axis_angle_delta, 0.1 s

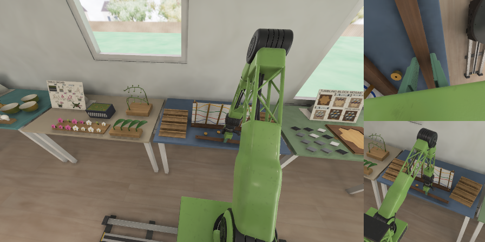R 674 -81 760, 0 0 -100, -100 4 0, 27. Base. Camera 21 204 1588, 71 8 -70, 11 -99 0

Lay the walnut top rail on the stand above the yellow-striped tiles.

position: 0.5 0.1 3.6; gripper: 1.9
base: 0.0 0.0 0.0
